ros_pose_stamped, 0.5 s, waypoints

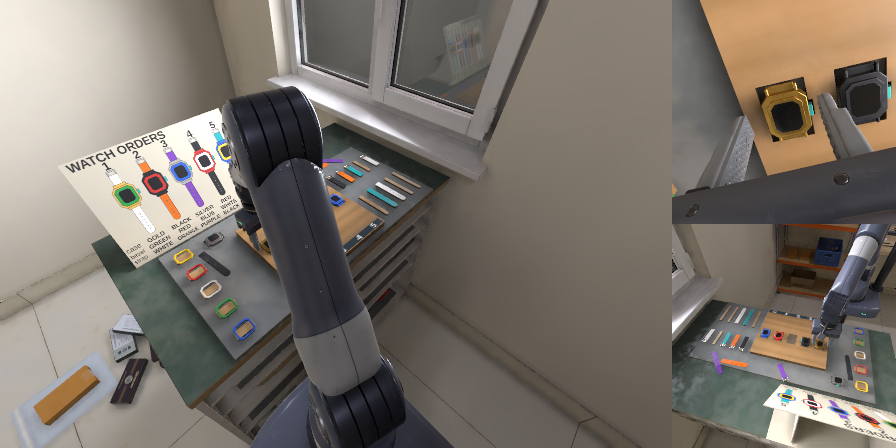R 515 -129 917, 0 -1 -100, 10 -100 1, 56. Base. Head -43 46. Camera 0 98 1530, 50 -48 -72, -69 -73 0
pose: {position: {x: 0.5152, y: -0.1290, z: 0.9168}, orientation: {x: 0.999, y: 0.048, z: -0.002, w: 0.003}}
gripper: {position: 0.0562}
base: {forward: 0.0000, left: 0.0000, turn_left: 0.000}
head: {pan: -0.759, tilt: 0.808}

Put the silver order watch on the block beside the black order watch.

pose: {position: {x: 0.5844, y: -0.0811, z: 0.9286}, orientation: {x: 0.910, y: 0.416, z: -0.001, w: -0.001}}
